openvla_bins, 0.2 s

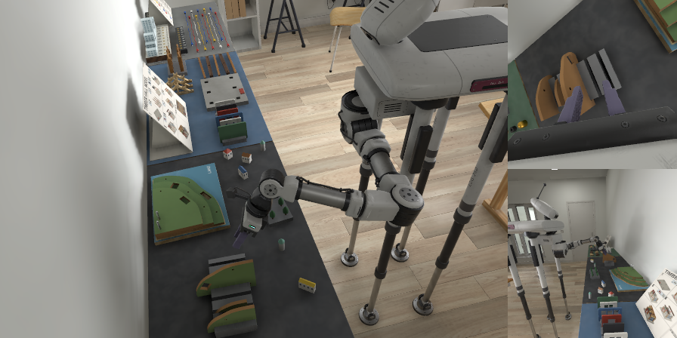R -47 210 1139, -43 76 48, 6 -51 86, 34. Base. Camera 1084, -8 -73 -68

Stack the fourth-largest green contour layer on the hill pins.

159 136 110 147 111 117 79 128 128 128
